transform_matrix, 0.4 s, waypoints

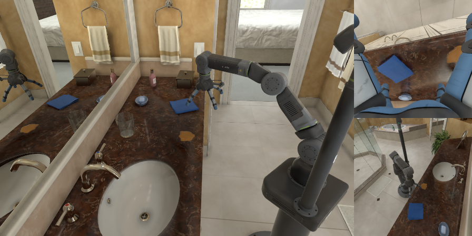R 626 75 1021, 3 -9 -100, 23 97 -8, 150, tips 0 -112 128, 113 0 130, 0 113 130, -113 0 130. Camera -231 940 1684, 67 -51 -54, -62 -78 -3
matrix: -0.972 0.232 0.030 0.626 0.229 0.969 -0.091 0.075 -0.051 -0.081 -0.995 1.021; gripper: 0.150; thumb: 0.000 -0.112 0.128; index: 0.113 0.000 0.130; middle: 0.000 0.113 0.130; ring: -0.113 0.000 0.130

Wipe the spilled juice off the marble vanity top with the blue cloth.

matrix: -0.968 0.250 0.007 0.632 0.250 0.968 -0.001 0.069 -0.007 0.001 -1.000 1.005; thumb: 0.000 -0.114 0.127; index: 0.114 0.000 0.129; middle: 0.000 0.114 0.129; ring: -0.114 0.000 0.129
